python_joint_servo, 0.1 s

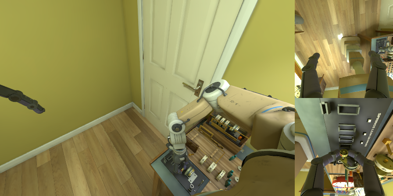R joints 69 37 -124 94 -57 -6 -132, 204 -324 36, -33 -5 -94, 16 -99 0, 17, tips 0 -17 146, 0 17 146. L joints 148 3 -133 81 -66 63 -112, 400 160 530, 0 0 -100, 0 -100 0, 126, tips 0 75 146, 0 -74 147. Torso joints 668. Base. Head -30 40. Camera 89 -44 739, 66 -38 -65, -50 -87 0
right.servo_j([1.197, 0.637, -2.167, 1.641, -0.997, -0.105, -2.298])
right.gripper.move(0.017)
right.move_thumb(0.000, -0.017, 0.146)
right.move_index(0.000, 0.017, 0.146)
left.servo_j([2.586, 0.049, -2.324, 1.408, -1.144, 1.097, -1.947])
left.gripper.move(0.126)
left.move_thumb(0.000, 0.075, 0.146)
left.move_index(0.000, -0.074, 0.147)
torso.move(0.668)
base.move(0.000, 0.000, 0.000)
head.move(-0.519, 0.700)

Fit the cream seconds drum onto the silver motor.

right.servo_j([1.196, 0.636, -2.166, 1.639, -0.997, -0.105, -2.298])
right.gripper.move(0.002)
right.move_thumb(0.000, -0.002, 0.140)
right.move_index(0.000, -0.006, 0.136)
head.move(-0.518, 0.700)
